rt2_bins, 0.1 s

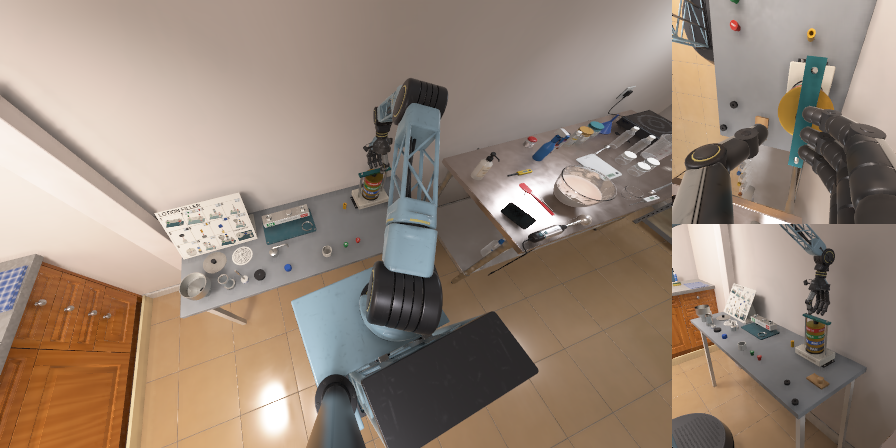R 758 -402 308, -20 1 -98, 98 0 -20, 43, tips 0 -34 176, 30 33 178, 0 32 178, -30 33 178. Camera 4 176 1202, 48 -20 -85, -39 -92 0

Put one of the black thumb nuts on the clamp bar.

0 111 126 123 129 125 139 168 128 128 128 128 128 128 128 128 128 128 128 128
